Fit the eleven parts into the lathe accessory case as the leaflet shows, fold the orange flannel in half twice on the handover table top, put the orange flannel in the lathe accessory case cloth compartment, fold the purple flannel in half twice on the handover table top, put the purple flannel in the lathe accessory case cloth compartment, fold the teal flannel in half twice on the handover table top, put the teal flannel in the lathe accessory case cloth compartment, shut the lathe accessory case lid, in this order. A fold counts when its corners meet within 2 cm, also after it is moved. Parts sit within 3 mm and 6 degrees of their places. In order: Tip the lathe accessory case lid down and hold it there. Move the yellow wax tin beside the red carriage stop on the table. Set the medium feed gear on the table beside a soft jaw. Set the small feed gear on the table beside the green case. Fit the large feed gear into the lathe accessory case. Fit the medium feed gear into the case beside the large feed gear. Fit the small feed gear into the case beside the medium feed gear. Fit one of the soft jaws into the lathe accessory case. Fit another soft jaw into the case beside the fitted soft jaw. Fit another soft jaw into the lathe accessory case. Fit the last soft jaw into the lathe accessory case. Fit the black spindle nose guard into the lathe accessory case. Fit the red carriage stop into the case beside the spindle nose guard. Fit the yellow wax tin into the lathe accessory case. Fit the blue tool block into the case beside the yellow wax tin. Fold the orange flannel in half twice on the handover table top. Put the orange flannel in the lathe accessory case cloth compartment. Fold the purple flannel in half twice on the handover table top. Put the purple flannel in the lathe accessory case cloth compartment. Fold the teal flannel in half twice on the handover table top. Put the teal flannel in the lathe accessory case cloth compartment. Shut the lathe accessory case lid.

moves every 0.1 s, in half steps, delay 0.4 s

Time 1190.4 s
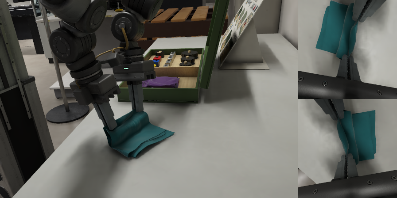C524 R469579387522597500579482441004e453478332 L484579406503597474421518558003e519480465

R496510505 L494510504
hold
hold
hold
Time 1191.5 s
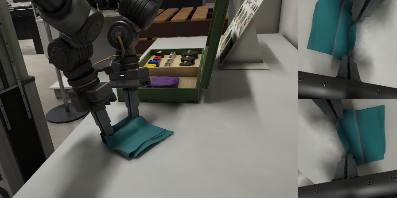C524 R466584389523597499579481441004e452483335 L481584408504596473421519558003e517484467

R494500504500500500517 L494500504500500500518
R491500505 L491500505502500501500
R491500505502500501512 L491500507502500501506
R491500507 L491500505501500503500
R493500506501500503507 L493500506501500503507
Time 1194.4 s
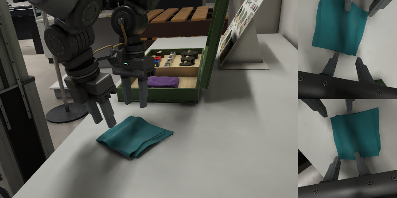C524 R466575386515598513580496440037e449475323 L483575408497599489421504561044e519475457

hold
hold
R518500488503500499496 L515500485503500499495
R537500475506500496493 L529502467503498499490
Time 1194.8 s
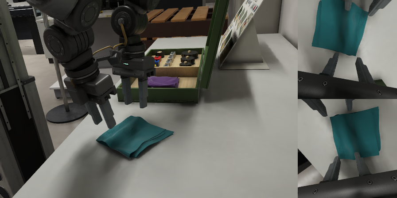C524 R466576386515598513580496440037e449476322 L483575408497599489421504561044e519475457

R549500467507500494500e488484473 L538502457503498497500
R546500468509498495497e489486476 L536502457503498497486
R546500470509500495500e488490477 L535502459
R548500470508500492497e486494477 L534502460503498499495
R547500472508500492500e488494482 L534502462
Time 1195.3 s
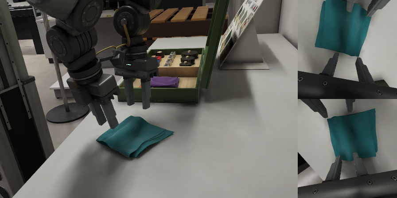C524 R469576384516598515580496440030e447475320 L486575405497599490421504561043e519475455

R541502474507500494500 L533506464502500496500
R536510476506500496500 L527512468502500496500
R529516484 L520516474503498497497
R524520489 L516518478
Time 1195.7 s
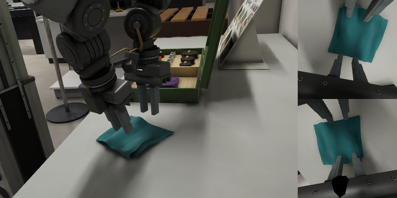C524 R479576377520596521580496440024e445473316 L493576397498600493420503560024e516473448

R523520492501500498496 L514522482503500497500
R521522492 L512522481
R521520492501500498500 L511520481
R513514495 L509514489501500498500
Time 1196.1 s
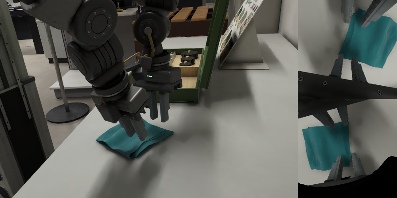C524 R487578372522594525580497440024e444473314 L499578390500600495420503560021e513474442

hold
L500500500
hold
hold
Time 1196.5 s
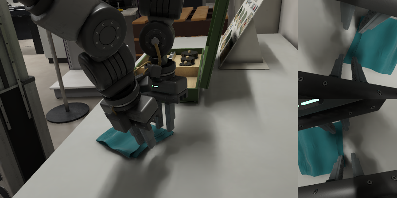C524 R491582371523594525580496441020e444476317 L502583386501600496420503560021e508476437

hold
R498508499 L499504502
R497514501 L498508504
R497518503 L498512504
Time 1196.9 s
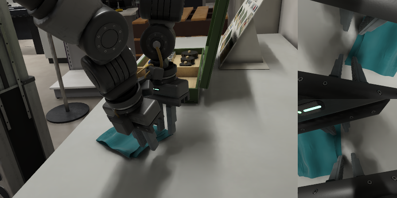C524 R492583371523594525580496441020e444476317 L502583385502600496420503560021e507477436

R497516501 L500510500
R497514501 L498510499
R500510500 L498510499
R500508500 L498508499
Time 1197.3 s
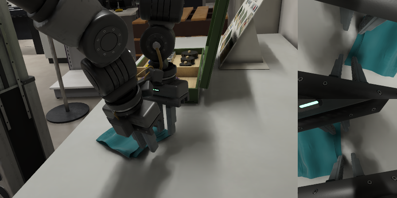C524 R492584370523594525580496441020e444477318 L502584386502600497420503560021e507477436

L500506500
L500506500
R500504500
hold
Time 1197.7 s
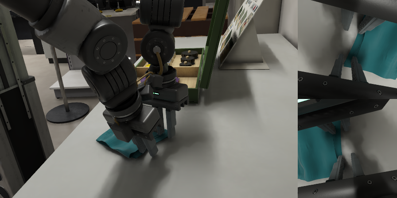C524 R491587371523594525580496440020e444480319 L502586386502600497420503560021e506479436

L500504500
L502504501
L503504503
L506504507
R500504500500500500500 L507502509
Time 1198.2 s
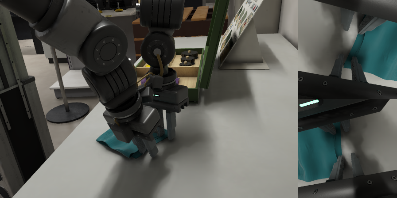C524 R492587371523594525580496440020e444480319 L502587386502600497420503560021e506479436

L509502510
L509504508
L509504508
L509502510
L508502508
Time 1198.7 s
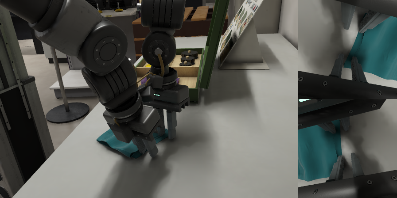C524 R492587371523594526580496440020e444480319 L502587387501600496420503560021e506479437

hold
hold
hold
L502496501
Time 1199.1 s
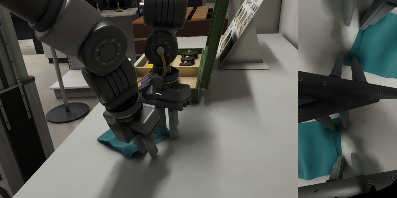C524 R492587371523594526580496440020e444480319 L504587388501600496420503560021e507479438

L503490503
L501486503
L499484502500502500503
L498482506503506499500
L495482511503508499507e511480500
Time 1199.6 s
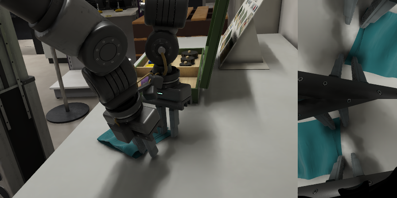C524 R492587371523594526580496440020e444480319 L504587388501600496420503560021e508479438

L491484516504512500500
L488486517504514502506
L488490519502518501500
L487496520502520501505
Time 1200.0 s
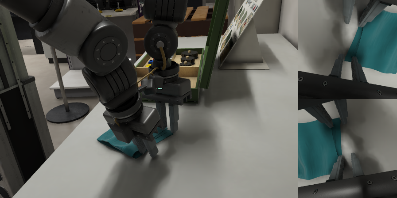C524 R492587371523594526580497440020e444480319 L504584389502600497421503561024e509477439

L484498522502522501500
L483500523502524501506
L485500524501524503500
L485500524501524503506
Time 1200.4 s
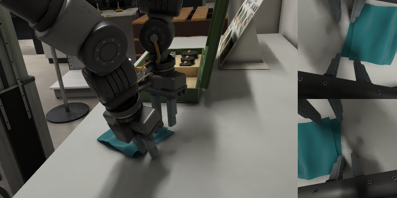C524 R492587371523594526580497440020e444480319 L502581392502600499427502569034e512473440

L485500520500522500500
L486502518500520500500
L489506515500516500500
L493508510498510499500
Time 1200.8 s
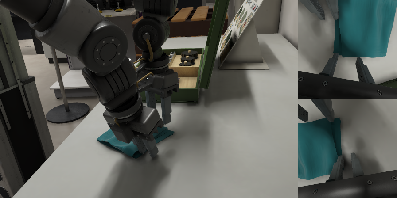C524 R492587371523594526580497440020e444480319 L498581397501600500440501580045e513472442

L495512507496506498500
L497512503496502498500
L497508501
L500504500498500499500
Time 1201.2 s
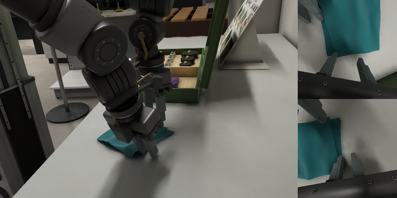C524 R492587371523594526580497440020e444480319 L496581401501600499452501587051e515472444

hold
L500500500
L500500500500500500506
L502502496
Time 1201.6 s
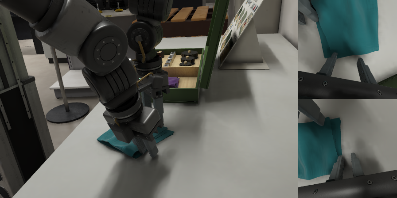C524 R492587371523594526580497440020e444480319 L495583402501600497454503589051e515473445

L504504495500498500513
L505504493
L503504493500498500507
L503504493
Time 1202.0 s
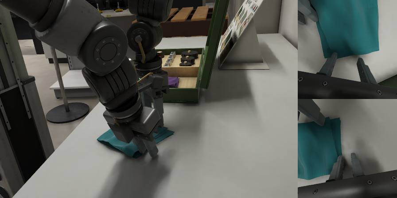C524 R492587371523594526580497440020e444480319 L495583402502600497454504589051e515474446

L505504493500498500506
L505504493500498500500
L503504493500498500500
L502508496
